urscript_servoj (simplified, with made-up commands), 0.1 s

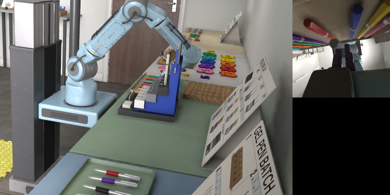R joints 22 37 36 105 -44 110 -15, 417 28 44, -72 0 -69, 0 -100 -1, 8. Torso joints 331. Base. Camera 667 -1573 494, -17 93 -31, 97 21 9
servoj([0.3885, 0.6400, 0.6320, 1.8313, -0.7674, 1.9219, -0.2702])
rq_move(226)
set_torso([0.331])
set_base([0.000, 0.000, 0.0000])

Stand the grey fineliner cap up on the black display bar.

servoj([0.4046, 0.6291, 0.6538, 1.8209, -0.7854, 1.9593, -0.2848])
rq_move(254)
